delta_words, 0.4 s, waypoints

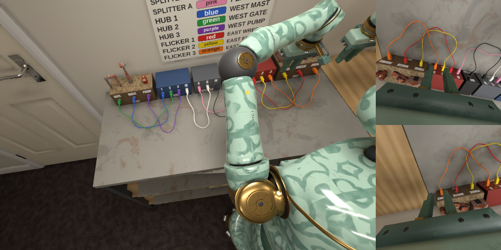R 540 514 562, -2 99 14, -99 0 -13, 24. L 332 515 535, -2 99 17, -99 0 -14, 24. Base. Camera 692, -8 86 51, 100 9 0

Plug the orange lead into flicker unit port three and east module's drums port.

R right 4 up 7 near 31 tipaway 0 L right 4 up 6 near 31 tipaway 0 B500500500
